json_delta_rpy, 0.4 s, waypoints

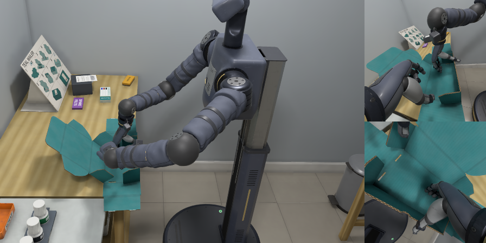R 436 -12 843, -51 -2 -86, 86 5 -51, 96, tips 14 -15 122, 21 98 126, 4 97 126, -13 95 122, -28 95 107. L 484 149 930, -18 -40 -90, -49 83 -27, 42, tips 15 -8 124, 15 -87 125, 6 -43 74, -10 -40 66, -21 -39 60. Base. Camera 396 1326 1880, -11 -83 -54, -99 9 7

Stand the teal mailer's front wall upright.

{"right": {"position": {"x": -2.7, "y": -1.5, "z": -8.2}, "rotation": {"roll": -0.5, "pitch": 0.2, "yaw": 0.0}, "grip": 0.86, "thumb": {"thumb_x": 1.4, "thumb_y": 10.9, "thumb_z": 3.8}, "index": {"index_x": 0.0, "index_y": -1.5, "index_z": 0.3}, "middle": {"middle_x": -0.1, "middle_y": -0.2, "middle_z": 0.0}, "ring": {"ring_x": -0.1, "ring_y": -0.2, "ring_z": 0.0}, "little": {"little_x": 0.1, "little_y": 0.5, "little_z": -0.5}}, "left": {"position": {"x": 6.4, "y": 8.0, "z": 5.2}, "rotation": {"roll": -4.8, "pitch": 11.6, "yaw": 12.3}, "thumb": {"thumb_x": 0.0, "thumb_y": 0.3, "thumb_z": 0.0}, "index": {"index_x": 0.0, "index_y": -0.2, "index_z": 0.0}, "middle": {"middle_x": 0.2, "middle_y": -0.1, "middle_z": -0.2}, "ring": {"ring_x": -0.1, "ring_y": -0.1, "ring_z": -0.4}, "little": {"little_x": -0.2, "little_y": -0.4, "little_z": -0.5}}}
